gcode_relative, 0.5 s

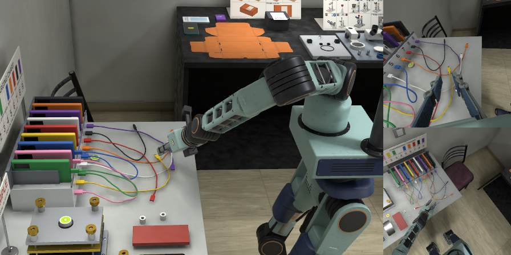R 480 -108 87, 35 -64 -69, -89 -45 -3, 32. Base. Camera 532 1285 1041, -8 -84 -53, -100 7 4

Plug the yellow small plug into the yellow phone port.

G91 G1 X-0.6 Y-1.9 Z-9.9 A-2.9 B-0.1 C-1.1 S32.2
